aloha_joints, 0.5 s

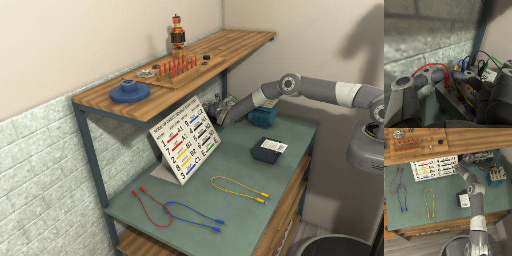R joints 16 85 25 50 59 -69 63, 947 -269 128, 68 -73 -13, -73 -68 -2, 14, tips 0 -20 158, 30 123 158, 0 17 160, -30 122 160. Torso joints 848. Base. Camera 160 1200 910, 47 -73 -49, -86 -51 -6
[0.285, 1.484, 0.429, 0.877, 1.025, -1.204, 1.093, 0.09, 0.000, -0.020, 0.158, 0.030, 0.123, 0.158, 0.000, 0.017, 0.160, -0.030, 0.122, 0.160, 0.848, 0.000, 0.000, 0.000]

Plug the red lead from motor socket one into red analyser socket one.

[0.285, 1.484, 0.429, 0.877, 1.025, -1.204, 1.093, 0.00, 0.000, -0.012, 0.158, 0.030, 0.125, 0.157, 0.000, 0.008, 0.160, -0.030, 0.125, 0.156, 0.848, 0.000, 0.000, 0.000]
